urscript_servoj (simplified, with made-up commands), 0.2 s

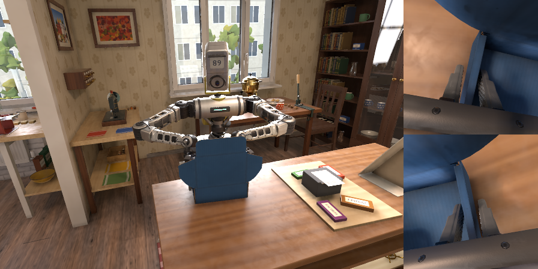R joints 77 50 -84 108 60 -76 -121, 508 -206 47, 41 1 -91, 1 -100 0, 24. L joints 81 18 -89 94 58 -83 -102, 510 24 48, 41 0 -91, 2 -100 0, 24. Torso joints 339. Base. Camera 1386 -260 636, -93 11 -36, 13 99 -4
right: servoj([1.3408, 0.8791, -1.4668, 1.8828, 1.0502, -1.3196, -2.1076])
right: rq_move(199)
left: servoj([1.4107, 0.3200, -1.5520, 1.6421, 1.0078, -1.4554, -1.7752])
left: rq_move(199)
set_torso([0.339])
set_base([0.000, 0.000, 0.0000])

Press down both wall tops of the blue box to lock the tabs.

right: servoj([1.3649, 0.8636, -1.4612, 1.8701, 1.0879, -1.3657, -2.1189])
left: servoj([1.4288, 0.3078, -1.5390, 1.6299, 1.0507, -1.4903, -1.7926])
set_base([0.000, 0.000, -0.0001])
